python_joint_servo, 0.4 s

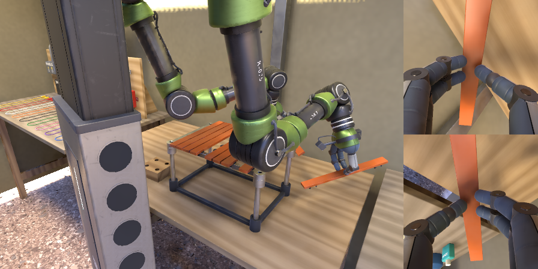R joints -5 8 96 -37 -108 -63, 543 -249 130, 29 0 -96, 43 89 13, 10, tips 0 -13 144, 12 14 146, -12 14 146. L joints -23 14 93 -9 -110 -6, 588 27 160, 59 -16 -79, -68 44 -59, 10, tips 0 14 144, 12 -14 146, -12 -14 146. Torso joints 686. Base. Camera -251 -594 557, 53 76 -38, 81 -58 -1
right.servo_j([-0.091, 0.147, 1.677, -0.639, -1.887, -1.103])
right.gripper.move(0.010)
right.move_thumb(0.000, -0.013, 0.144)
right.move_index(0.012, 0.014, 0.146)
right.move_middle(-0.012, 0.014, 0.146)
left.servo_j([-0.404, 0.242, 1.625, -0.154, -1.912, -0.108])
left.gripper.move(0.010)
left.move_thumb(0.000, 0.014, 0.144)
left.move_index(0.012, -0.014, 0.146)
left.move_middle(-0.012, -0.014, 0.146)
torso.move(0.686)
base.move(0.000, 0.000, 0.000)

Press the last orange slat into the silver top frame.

right.servo_j([-0.064, 0.061, 1.794, -0.471, -1.919, -0.699])
right.gripper.move(0.000)
right.move_thumb(0.000, -0.002, 0.139)
right.move_index(0.012, 0.004, 0.142)
right.move_middle(-0.012, 0.004, 0.142)
left.servo_j([-0.422, 0.126, 1.992, 0.314, -1.914, 0.761])
left.gripper.move(0.000)
left.move_thumb(0.000, 0.003, 0.139)
left.move_index(0.012, -0.005, 0.142)
left.move_middle(-0.012, -0.005, 0.142)
